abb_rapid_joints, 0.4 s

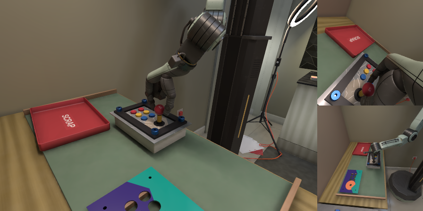R joints -57 25 68 -34 -108 110, 457 362 925, 0 0 -100, 50 -87 0, 23, tips 20 27 148, 20 86 150, 8 52 89, -13 48 79. Torso joints 813. Base. Camera 608 860 1166, -26 -87 -41, -96 27 3
MoveAbsJ [-56.9,24.8,68.1,-34.5,-108.3,110.3], vmax, fine, tool0;
g_MoveTo 23.2;
Set_thumb [19.6,26.6,148.4];
Set_index [19.5,86.0,150.0];
Set_middle [8.0,51.8,89.5];
Set_ring [-13.2,48.4,79.4];
Set_torso [812.9];
Set_base [0.0,0.0,0.0];

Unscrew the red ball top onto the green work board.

MoveAbsJ [-57.1,23.8,69.8,-35.2,-107.1,107.3], vmax, fine, tool0;
g_MoveTo 16.1;
Set_thumb [19.6,30.6,148.4];
Set_index [20.8,79.5,150.1];
Set_middle [7.9,52.1,89.8];
Set_ring [-13.2,48.4,79.5];
